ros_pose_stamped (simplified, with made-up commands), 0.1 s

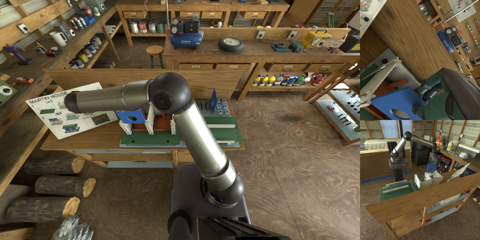R 423 468 301, 7 -27 -96, 100 2 6, 0, tips 15 39 124, 24 54 125, 3 54 125, -10 41 57, -19 36 58. Base. Head 0 56. Camera 13 156 809, 56 0 -83, 0 -100 0
pose: {position: {x: 0.4233, y: 0.4682, z: 0.3006}, orientation: {x: 0.695, y: 0.706, z: -0.072, w: 0.118}}
gripper: {position: 0.0000}
thumb: {thumb_x: 0.0148, thumb_y: 0.0390, thumb_z: 0.1239}
index: {index_x: 0.0244, index_y: 0.0539, index_z: 0.1252}
middle: {middle_x: 0.0034, middle_y: 0.0540, middle_z: 0.1251}
ring: {ring_x: -0.0099, ring_y: 0.0409, ring_z: 0.0573}
little: {little_x: -0.0194, little_y: 0.0362, little_z: 0.0584}
base: {forward: 0.0000, left: 0.0000, turn_left: 0.000}
head: {pan: 0.000, tilt: 0.977}

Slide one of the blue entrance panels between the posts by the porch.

pose: {position: {x: 0.4229, y: 0.4681, z: 0.2941}, orientation: {x: 0.695, y: 0.706, z: -0.072, w: 0.119}}
thumb: {thumb_x: 0.0179, thumb_y: 0.0658, thumb_z: 0.1110}
index: {index_x: 0.0207, index_y: 0.0413, index_z: 0.1195}
middle: {middle_x: 0.0049, middle_y: 0.0404, middle_z: 0.1174}
ring: {ring_x: -0.0100, ring_y: 0.0410, ring_z: 0.0567}
little: {little_x: -0.0185, little_y: 0.0363, little_z: 0.0586}
base: {forward: -0.0001, left: -0.0001, turn_left: 0.000}
